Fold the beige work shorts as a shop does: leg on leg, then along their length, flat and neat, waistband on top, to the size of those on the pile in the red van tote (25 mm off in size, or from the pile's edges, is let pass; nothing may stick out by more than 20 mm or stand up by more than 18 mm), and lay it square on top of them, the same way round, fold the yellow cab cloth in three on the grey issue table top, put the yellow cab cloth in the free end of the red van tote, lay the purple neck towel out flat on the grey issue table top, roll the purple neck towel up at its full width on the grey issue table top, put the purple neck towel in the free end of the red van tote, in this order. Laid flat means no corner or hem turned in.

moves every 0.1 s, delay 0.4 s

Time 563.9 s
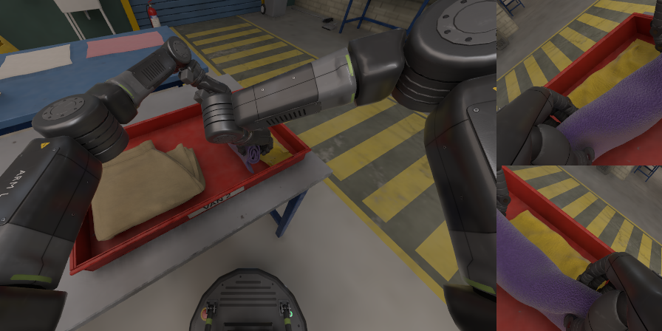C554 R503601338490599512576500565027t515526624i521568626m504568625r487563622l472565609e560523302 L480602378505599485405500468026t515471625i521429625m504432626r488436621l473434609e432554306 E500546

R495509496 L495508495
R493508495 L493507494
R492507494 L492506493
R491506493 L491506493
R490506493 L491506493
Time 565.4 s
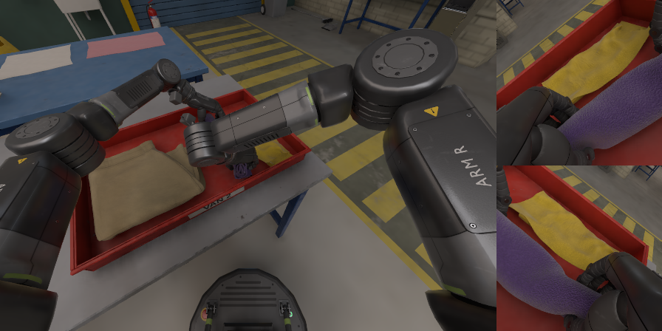C554 R493612332490599512576500565027t515526624i521568626m504568625r487563622l472565609e550535305 L470613372505599485405500468026t515471625i521429625m504432626r488436621l473434609e417561302 E500546

hold
hold
hold
R502499499r500501500l500501500
R502499500t500499500i500501500m500501500r500504500l500504500e502505501 L502499500t500501500i500501500r500498500l500497500
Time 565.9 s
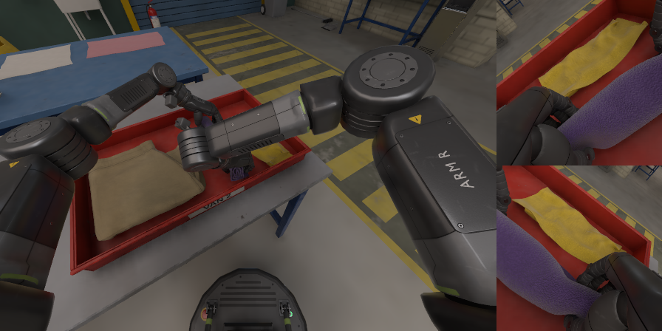C554 R491613331490599512576500565027t515526624i521568625m504568625r487563622l472565609e549538306 L468614371505599485405500468026t515471625i521429625m504432626r488436621l473434609e415562301 E500546

R503499501t500494500i500505500m500505500r500509500l500510500e505510502 L503498500t500506500i500499500m500496500r500492500l500492500
R504499501t500497500i500502500m500502500r500506500l500507500e505510502 L504498501t500504500i500502500m500499500r500495500l500494500
R504498501t500493500i500507500m500506500r500509500l500509500e506508502 L504498501t500508499i500496500m500494499r500492500l500492500
R504498500t500498500i500502500m500502500r500503500l500503500e504504501 L504498501t500503499i500499500m500499499r500498500l500498500
R504498500t500493500i500506500m500507500r500507500l500507500e502500500 L504498500t500508499i500495500m500494500r500494500l500494500
R504498501t500498500i500501500m500502500r500502500l501502500e502499500 L504498500t500502500i500498500m500498500r500498500l500498500
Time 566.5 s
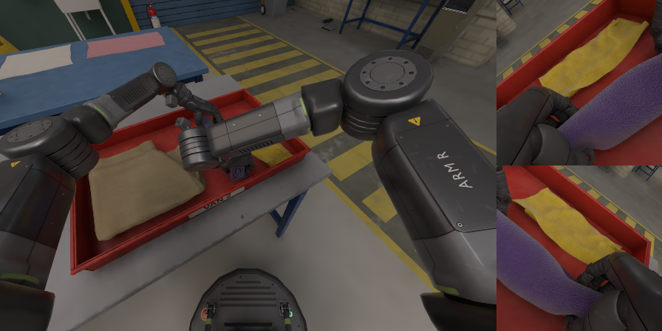C554 R491613331490599511576500565033t515523624i521571625m504571625r487569622l472572609e551541306 L469614371505599485405500468031t515475625i521429625m504430626r488431621l473429609e416561302 E500546

R504498501t500493500i500506500m500506500r500507500l501506500 L504498500t500506500i500493500m500493500r500493500l500493500
R504499501t500498500i500502500m500501500r500502500l500501500 L503499500t500501500i500497500m500498500r500497500l500497500
R503498501t500494500i500507500m500506500r500507499l500504500 L504497501t500506500i500493500m500493500r500493500l500493500
R503498501t500498500i500502500m500502500r500502499l500502500 L504498500t500502500i500498500m500498500r500498500l500498500
R504498501t500493500i500506500m500507500r500506500l500507500 L504498500t500507500i500494500m500493500r500493500l500494500
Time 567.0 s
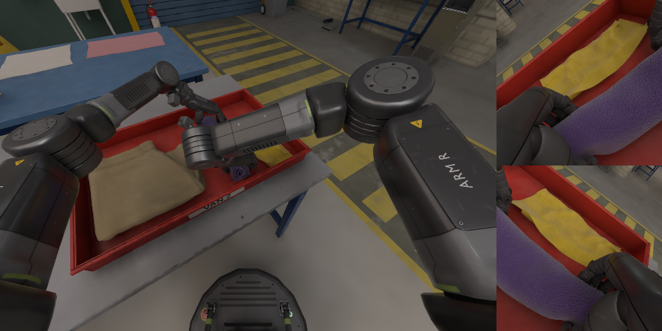C554 R493613332490599512576500565045t515517624i521577626m504577625r487577622l472580609e553541307 L470614372505599485405500468043t515483624i521425626m504425625r488424621l473422609e418561302 E500546

R504498501t500498500i500501500m500502500r500501500l500503500 L503498500t500502500i500499500m500498500r500498500l500499500
R503499500t500494500i500506500m500506500r500506500l500505499 L503498500t500506500i500494500m500494500r500494500l500495500
R502499500 L503498500i500496500
hold
Ll500499500
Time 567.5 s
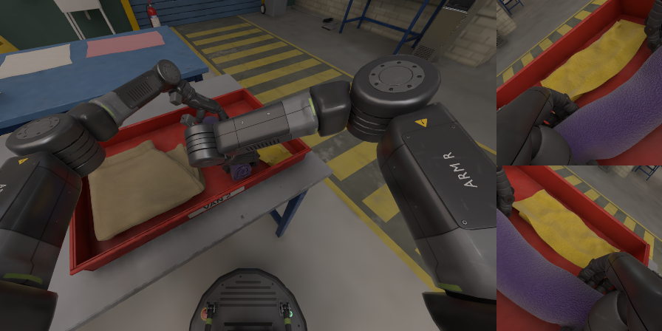C554 R494612333490599512576500565060t515509624i521584626m504584625r487585622l472587610e554541306 L471613372505599485405500468058t515489624i521417626m504417625r487416622l472414609e419561303 E500546

hold
hold
Rt501499500i500501500m500501500r500501500l500501500 Lt500501500i500498500m500499500r500499500l500499500
hold
Rt500497500i500503500m500504500r500503500l500503499 Lt500504500i500496500m500496500r500496500l500497499
R500498498t500497500m500503500 L500499498m500497500
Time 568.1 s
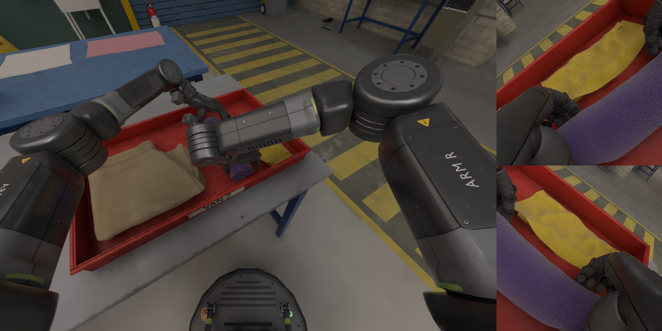C554 R494612333490599512576500565069t515505625i521589626m504589625r487590621l472591608e554540306 L472613373505599485405500468068t515494624i521412626m504412625r487411621l472410609e420561303 E500546

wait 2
Rt500497500i500503500m500503500r500503500l500502499 L500498499t500503500i500498500m500497500r500497500l500497499
hold
R500499499 Lr500498500
L501498498
Rt500498500i500502500m500502500r500503500l500504498 Lt500503500i500497500m500497500r500498500l500498499
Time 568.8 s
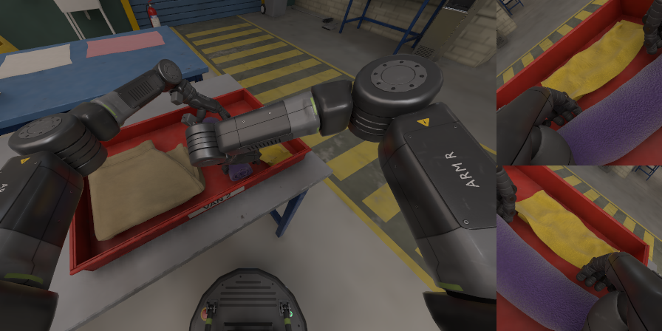C554 R494612333490599512576500565076t515501625i521592626m504593625r487593621l472594607e554540306 L472613373505599485405500468076t515498624i521408626m504408625r487407622l472406608e419561303 E500546

L500498498
Rt500498500m500502500 Lr500498500
hold
R501498499t500497500i500503500m500503500r500502500l499506498 Lt500502500i500497500m500497500r500497500l500496498
L501498499
hold
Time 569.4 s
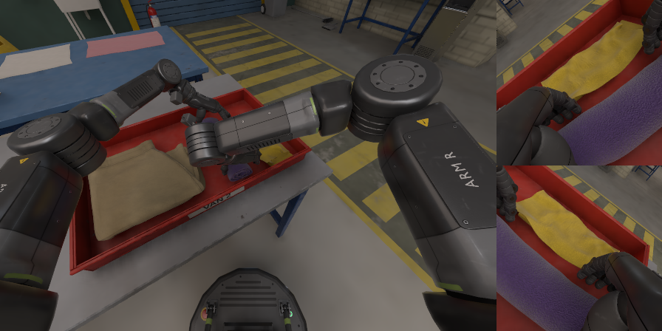C554 R494612333490599512576500565084t515497624i521596626m504596625r487597622l473594607e554540306 L471613373505599485405500468085t515503624i521404626m504404625r487404622l472404607e419561302 E500546

hold
R501497499 L501497498t500501500r500499500
R500495499 L501495498
R500491499 L500491499
R501487499 L500487499
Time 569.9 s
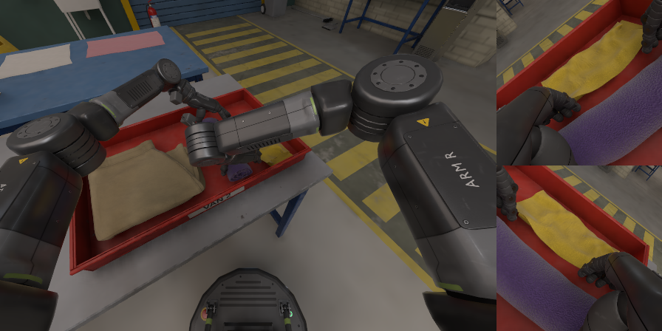C554 R494612333490599512576500565090t515494624i521599626m504599625r487599622l472599605e554540306 L471613373505599485405500468090t515505624i521401626m504401625r487401622l473402606e419561303 E500546

R501482499 L501482499
R501478499 L501477498
R501475499 L501474499e501485500
R501471499 L501471499
R501473499 L501472499
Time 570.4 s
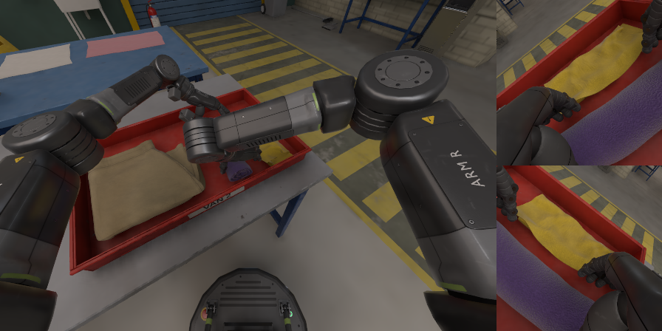C554 R494608333490599512576500565090t515494624i521599626m504599625r487599622l472599605e554538306 L471608372505599485405500468091t515506624i521401626m504401625r487400622l473402606e418559302 E500546

R501477499 L501477498
R501485499e501491498 L501485498
R501492499e500492498 L501492499
Re498497499
hold
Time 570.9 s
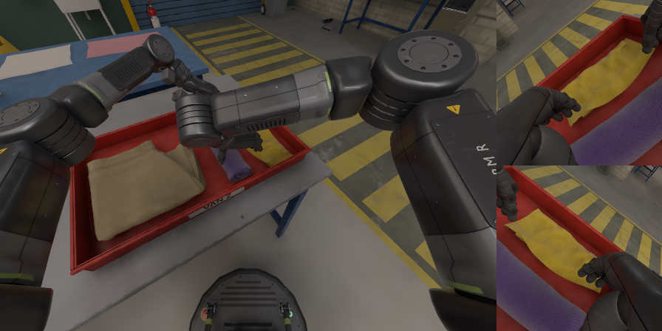C554 R494596333490599512576500565090t515494624i521599626m504599625r487599622l472599605e556532305 L471597373505599486405500468091t515506624i521401626m504401625r487400622l473402606e418553303 E500546

hold
hold
hold
hold
L501498499
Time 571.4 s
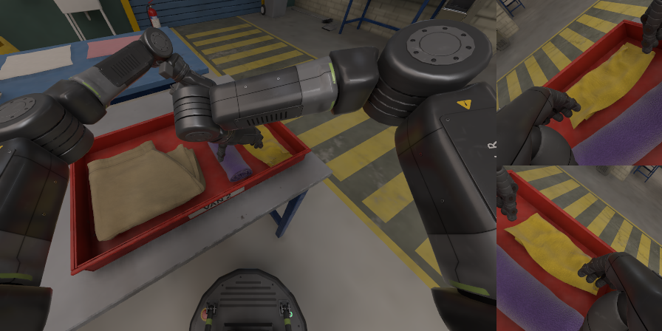C554 R494595333490599512576500565090t515494624i521599626m504599625r487599622l472599605e556531305 L471595373505599485405500468091t515506624i521401626m504401625r487400622l473402606e418552303 E500546

R502499499
hold
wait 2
R503491498500499500500 L501491499500499500500
R507482496500497500500 L501482498500497500500
R513473493501495500500 L501473497500495500500
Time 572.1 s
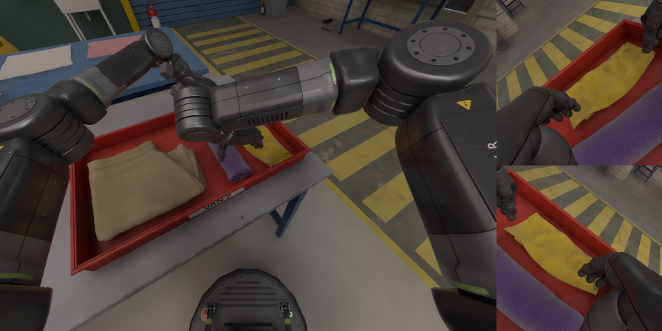C554 R494595333490599512576500565090t515494624i521599626m504599625r487599622l472599605e556531305 L471595373505599485405500468091t515506624i521401626m504401625r487400622l473402606e418552303 E500546

R519470491501493500500 L500470495500492500500
R523474491500489500500 L496474491500489500500
R527481492500486500500 L492481486500486500500
R532487493500484500500 L486486480500484500500e461489479
R536488493500484500500e551493485 L481488475500483500500
R538490493499484500500 L478490470500483500500
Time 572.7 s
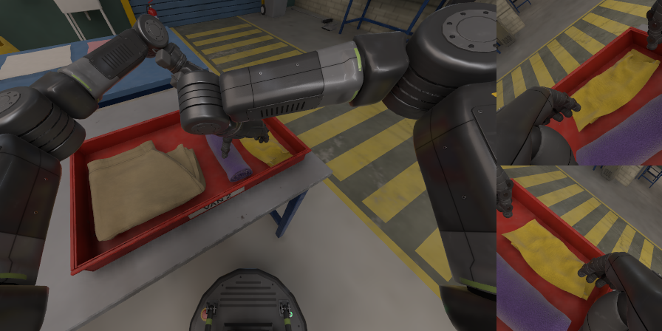C554 R499585330489599512570499571090t515494624i521599626m504599625r487599622l472599605e566525302 L471586372506599486408500461091t515506624i521401626m504401625r487400622l473402606e414547301 E500546

R539490494500483500500 L477490468500484500500
R539491494500483500500 L477491469500484500500
R538490494500484500500 L479490472500484500500
R537489494500484500500 L480489474500484500500
R536489493500484500500 L481489474499484500500
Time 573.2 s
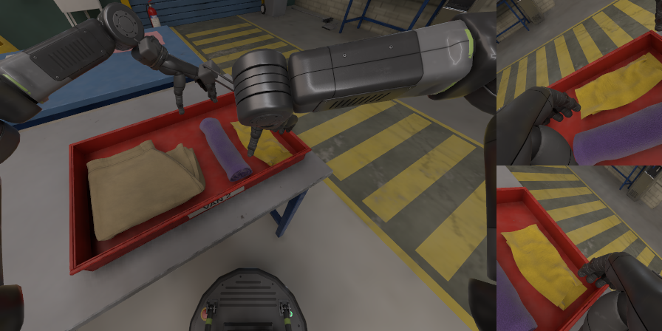C554 R515579327486599508549500587090t515494624i521599626m504599625r487599622l472599605e590522295 L463580361510599488422500438091t515506624i521401626m504401625r487400622l473402606e394542288 E500546

R536489493500484500500e544511464 L481488474499484500500
R535489493500483500500e542512461 L481489474500483500500
R535488494500483500500e538514460 L481488475500483500500
R534489493500484500500e532516462 L482489476500484500500
R529491495500487500500e524513468 L485490480499487500500
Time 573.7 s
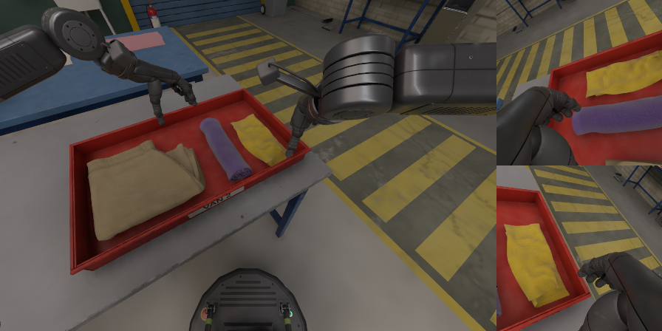C554 R532574324485599504524500597090t515494624i521599626m504599625r487599622l472599605e614527280 L453575349512599491441500419091t515506624i521401626m504401625r487400622l473402606e381540274 E500546

R521493496500490500500 L489493484500490500500
R512496498 L493496491
hold
hold
hold
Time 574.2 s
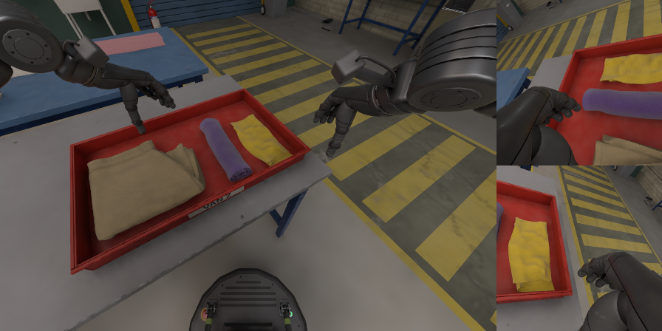C554 R547570322484599500499500600090t515494624i521599626m504599625r487599622l472599605e628534264 L444571339515599495464500407091t515506624i521401626m504401625r487400622l473402606e374539263 E500546

L501499499
hold
hold
hold
R500499499500499500500
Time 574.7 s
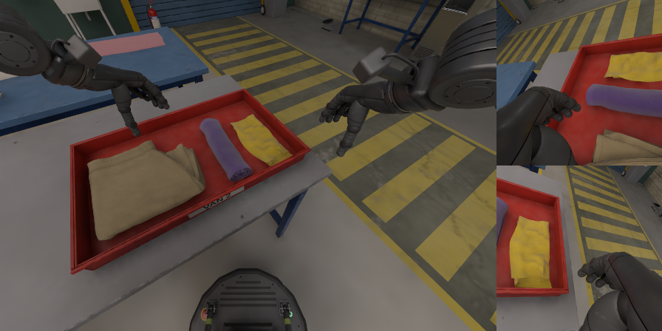C554 R549569322484599499496500600090t515494624i521599626m504599625r487599622l472599605e629534262 L443570337515599495467500406091t515506624i521401626m504401625r487400622l473402606e373539262 E500546

hold
hold
hold
hold
hold
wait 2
